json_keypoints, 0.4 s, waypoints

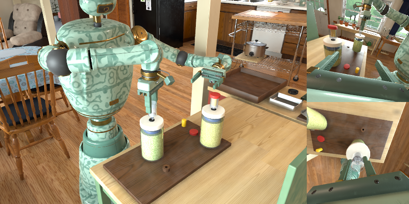R 542 -99 244, 0 0 -100, 29 -96 -1, 33. L 516 274 215, 9 -97 -20, -100 -9 0, 110. Base. Camera 1130 -660 701, -63 61 -47, 70 71 -2
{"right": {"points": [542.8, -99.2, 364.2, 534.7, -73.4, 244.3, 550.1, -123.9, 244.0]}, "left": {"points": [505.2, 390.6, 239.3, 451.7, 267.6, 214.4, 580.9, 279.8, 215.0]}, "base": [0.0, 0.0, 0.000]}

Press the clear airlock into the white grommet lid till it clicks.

{"right": {"points": [540.4, -99.6, 360.6, 536.7, -90.1, 240.6, 542.5, -109.3, 240.6]}, "left": {"points": [505.6, 390.2, 239.0, 452.1, 267.1, 214.3, 581.5, 279.4, 214.8]}, "base": [0.2, 0.1, -0.001]}
